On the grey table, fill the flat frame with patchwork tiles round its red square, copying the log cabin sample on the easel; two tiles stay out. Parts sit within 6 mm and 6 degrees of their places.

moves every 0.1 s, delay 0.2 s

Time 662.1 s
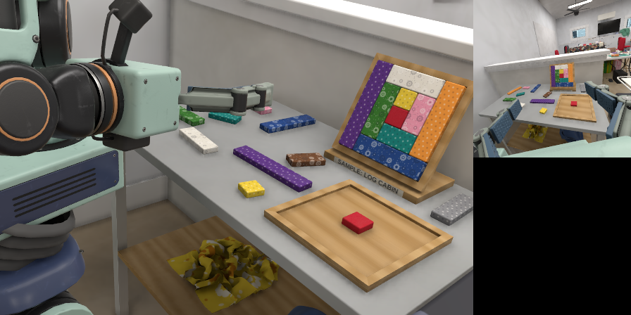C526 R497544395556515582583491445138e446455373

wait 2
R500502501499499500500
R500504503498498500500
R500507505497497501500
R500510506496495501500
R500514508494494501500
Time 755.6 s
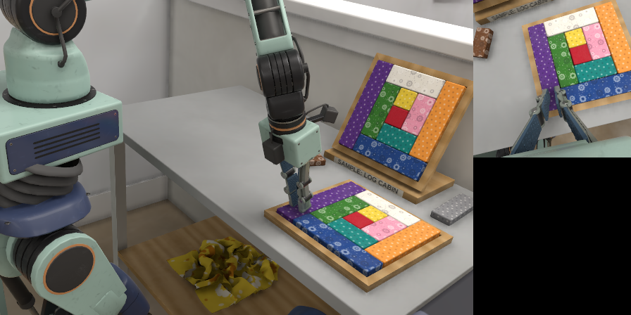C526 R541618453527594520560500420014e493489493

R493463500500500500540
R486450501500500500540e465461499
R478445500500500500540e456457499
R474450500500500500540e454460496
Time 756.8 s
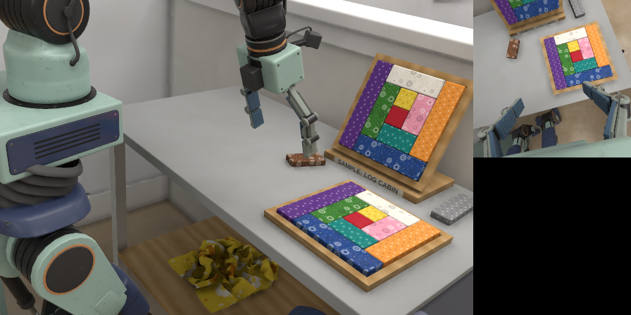C526 R529586453527594520560500420136e466463490

hold
hold
hold
hold
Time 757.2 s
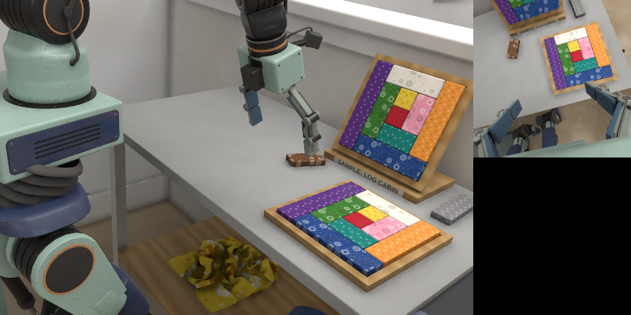C526 R529586453527594521560501420138e466464490

hold
hold
hold
hold
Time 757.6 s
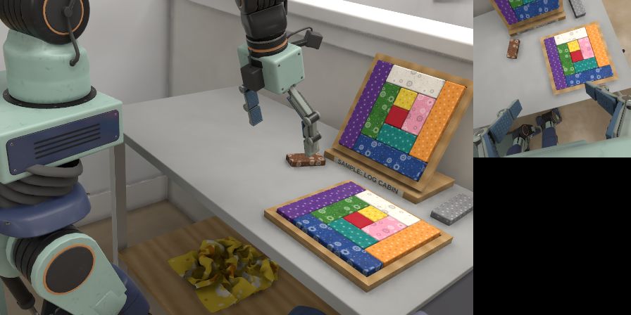C526 R529586453527594521560500420138e466464490

done
